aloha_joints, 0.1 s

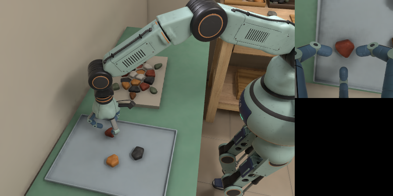R joints -17 59 59 -2 58 -51, 632 188 45, 0 -1 -100, 37 93 -1, 48, tips 0 -32 133, 28 16 133, -28 16 133. Torso joints 322. Base. Camera 418 768 765, 9 -72 -69, -99 -10 -1
[-0.289, 1.037, 1.022, -0.030, 1.020, -0.886, 0.34, 0.000, -0.032, 0.133, 0.028, 0.016, 0.133, -0.028, 0.016, 0.133, 0.322, 0.000, 0.000, 0.000]

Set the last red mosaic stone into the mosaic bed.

[-0.289, 1.046, 1.020, -0.031, 1.013, -0.886, 0.34, 0.000, -0.033, 0.134, 0.029, 0.017, 0.134, -0.029, 0.017, 0.135, 0.322, 0.000, 0.000, 0.000]
